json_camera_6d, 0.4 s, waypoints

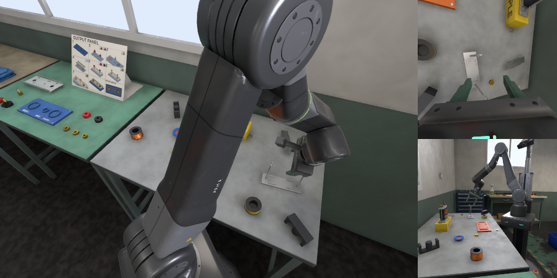R 286 77 688, 3 27 96, 30 -92 25, 72. Base. Head -27 47. Camera 1508, 0 -69 -73
{"arm": {"position": [0.286, 0.077, 0.688], "rotation": [-0.954, -0.278, 0.110, 0.297, -0.922, 0.249], "gripper": 0.072}, "base": [0.000, 0.000, 0.000], "head": [-0.470, 0.815]}

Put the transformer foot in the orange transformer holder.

{"arm": {"position": [0.286, 0.146, 0.769], "rotation": [-0.950, -0.229, 0.210, 0.311, -0.700, 0.643], "gripper": 0.072}, "base": [0.000, 0.000, 0.000], "head": [-0.467, 0.814]}
